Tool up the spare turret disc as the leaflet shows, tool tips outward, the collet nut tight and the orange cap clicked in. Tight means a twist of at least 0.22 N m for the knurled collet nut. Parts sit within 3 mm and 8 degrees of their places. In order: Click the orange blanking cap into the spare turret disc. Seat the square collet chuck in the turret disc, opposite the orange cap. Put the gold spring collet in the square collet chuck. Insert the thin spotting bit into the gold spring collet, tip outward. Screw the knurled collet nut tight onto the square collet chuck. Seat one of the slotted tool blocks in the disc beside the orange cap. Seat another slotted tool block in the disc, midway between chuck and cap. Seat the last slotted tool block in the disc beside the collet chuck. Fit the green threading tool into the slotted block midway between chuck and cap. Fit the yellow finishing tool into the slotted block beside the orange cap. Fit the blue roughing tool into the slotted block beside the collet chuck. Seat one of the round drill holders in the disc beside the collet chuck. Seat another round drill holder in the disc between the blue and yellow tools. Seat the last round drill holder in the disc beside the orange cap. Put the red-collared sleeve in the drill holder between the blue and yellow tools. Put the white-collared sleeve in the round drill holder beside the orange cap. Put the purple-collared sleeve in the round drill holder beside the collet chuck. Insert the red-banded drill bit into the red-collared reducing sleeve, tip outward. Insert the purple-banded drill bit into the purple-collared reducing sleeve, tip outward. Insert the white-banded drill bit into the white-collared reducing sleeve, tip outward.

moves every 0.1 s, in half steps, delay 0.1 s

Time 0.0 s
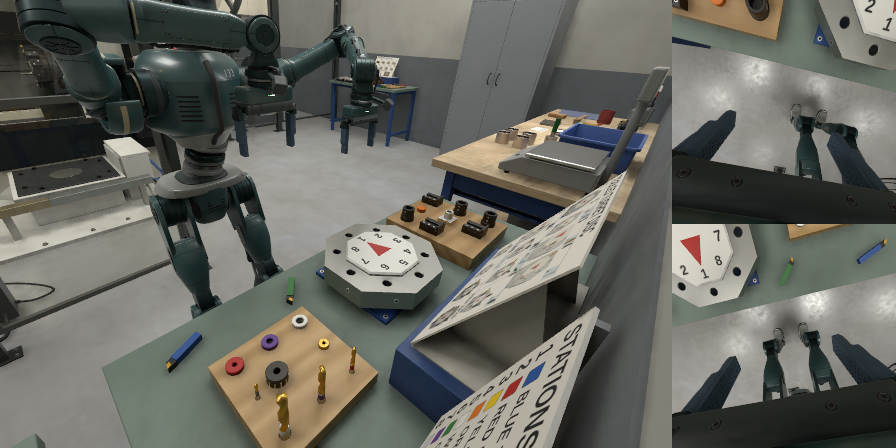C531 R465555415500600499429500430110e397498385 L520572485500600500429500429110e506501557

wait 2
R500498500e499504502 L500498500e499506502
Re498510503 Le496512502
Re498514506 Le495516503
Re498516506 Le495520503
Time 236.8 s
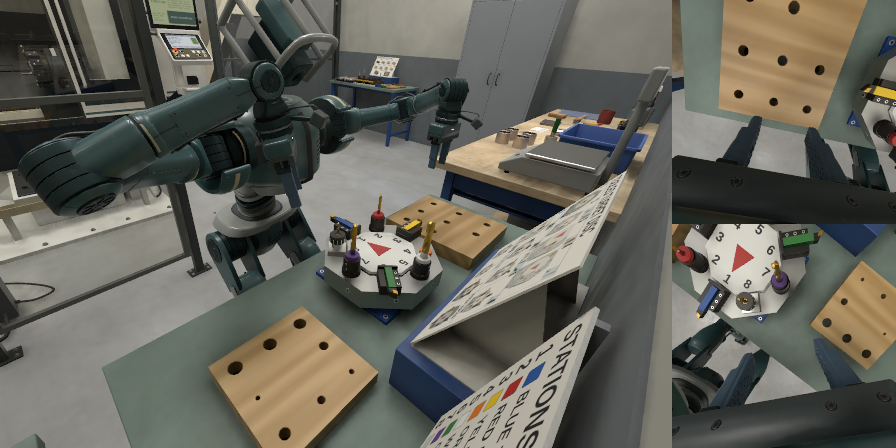C531 R483570389525597501508499400070e416544343 L582581480500600500429500429053e565554548

hold
hold
hold
hold
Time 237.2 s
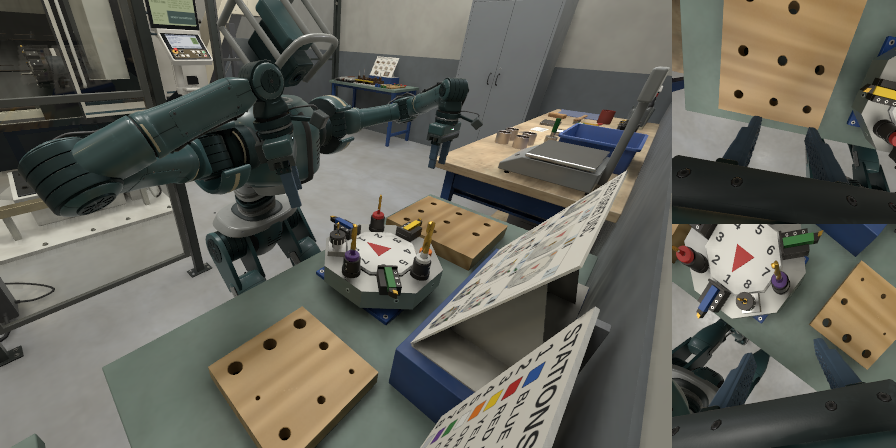C531 R483570389525597501508499400070e416544343 L582581480500600500429500429053e565554548

done
